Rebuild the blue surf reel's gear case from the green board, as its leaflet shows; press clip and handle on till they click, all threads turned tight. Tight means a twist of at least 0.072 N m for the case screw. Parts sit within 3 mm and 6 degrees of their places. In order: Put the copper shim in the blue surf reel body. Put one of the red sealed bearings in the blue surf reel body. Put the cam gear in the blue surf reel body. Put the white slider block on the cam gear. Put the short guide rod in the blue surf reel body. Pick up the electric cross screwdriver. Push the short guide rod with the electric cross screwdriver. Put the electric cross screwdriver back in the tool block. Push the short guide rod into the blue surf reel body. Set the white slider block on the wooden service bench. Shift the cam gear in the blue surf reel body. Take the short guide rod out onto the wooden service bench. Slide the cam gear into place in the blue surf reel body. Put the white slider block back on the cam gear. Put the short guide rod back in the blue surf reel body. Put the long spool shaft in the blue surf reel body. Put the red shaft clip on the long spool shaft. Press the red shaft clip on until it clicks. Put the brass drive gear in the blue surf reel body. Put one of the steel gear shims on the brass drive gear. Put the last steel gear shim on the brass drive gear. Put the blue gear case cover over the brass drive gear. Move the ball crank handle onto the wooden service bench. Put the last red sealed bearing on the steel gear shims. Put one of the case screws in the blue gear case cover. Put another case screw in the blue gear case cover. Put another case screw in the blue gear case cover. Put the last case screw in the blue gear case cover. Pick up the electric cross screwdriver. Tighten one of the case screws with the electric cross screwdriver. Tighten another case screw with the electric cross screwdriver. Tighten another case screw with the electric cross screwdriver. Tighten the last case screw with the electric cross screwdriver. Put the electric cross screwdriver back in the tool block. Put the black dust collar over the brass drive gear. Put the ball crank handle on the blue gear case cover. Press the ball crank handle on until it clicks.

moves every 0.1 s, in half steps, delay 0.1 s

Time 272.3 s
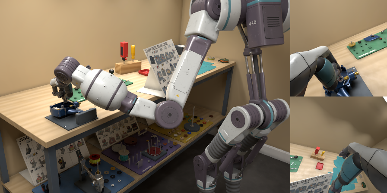C521 R540503693500600500456500590119t521486652i530630654m506630655e645496718 L409626551505597526577513437000t529445600i526440654m509445593e527620505

L510518512473500499500e498494490
L513518514475500497500
L512516508483500497500
L509514502492500500500
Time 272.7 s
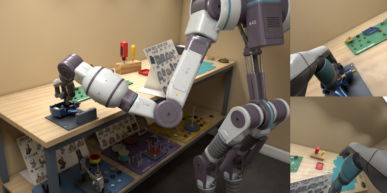C521 R540503693500600500456500590119t521486652i530630654m506630655e645496718 L411630552506599511577502436000t529445600i526440654m509445593e527619503

L506514501
L504508499
L502504500
hold
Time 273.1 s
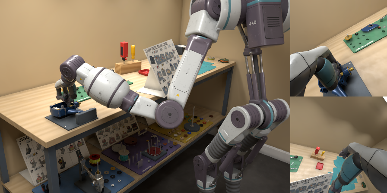C521 R540503693500600500456500590119t521486652i530630654m506630655e645496718 L412632552506599508577501436000t529445600i526440654m509445593e528619503

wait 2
L500502500500500498500
L502506498
L500504498500502498500
L500502500
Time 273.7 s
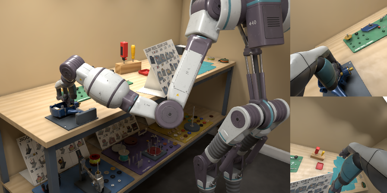C521 R540503693500600500456500590119t521486652i530630654m506630655e645496718 L412633552507599508577500436000t529445600i526440654m509445593e528619503

hold
hold
hold
L500502500
hold
